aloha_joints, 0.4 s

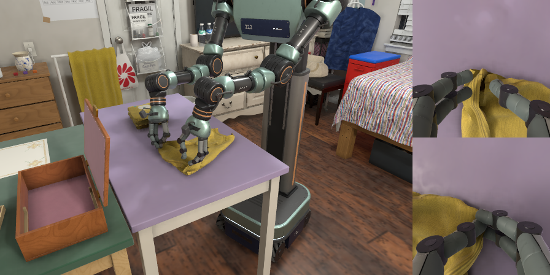R joints 27 -7 69 11 -77 88, 634 -113 33, 31 30 -90, 11 -95 -28, 0, tips 0 -2 141, 12 2 143, -12 6 145. L joints 38 -14 57 -3 -79 103, 662 72 63, 26 -18 -95, 8 -98 20, 20, tips 0 19 146, 12 -18 147, -12 -19 147. Torso joints 745. Base. Camera 1228 676 563, -65 -60 -46, -67 74 -3
[0.659, -0.242, 0.994, -0.047, -1.373, 1.801, 0.16, 0.000, 0.019, 0.146, 0.012, -0.018, 0.147, -0.012, -0.019, 0.147, 0.473, -0.119, 1.198, 0.191, -1.337, 1.527, 0.00, 0.000, -0.002, 0.141, 0.012, 0.002, 0.143, -0.012, 0.006, 0.145, 0.745, 0.000, 0.000, 0.000]

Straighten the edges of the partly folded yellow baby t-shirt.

[0.658, -0.240, 0.981, -0.053, -1.370, 1.801, 0.17, 0.000, 0.019, 0.146, 0.012, -0.018, 0.147, -0.012, -0.019, 0.147, 0.473, -0.119, 1.198, 0.191, -1.337, 1.527, 0.00, 0.000, 0.015, 0.131, 0.012, -0.010, 0.137, -0.012, -0.012, 0.136, 0.745, 0.000, 0.000, 0.000]
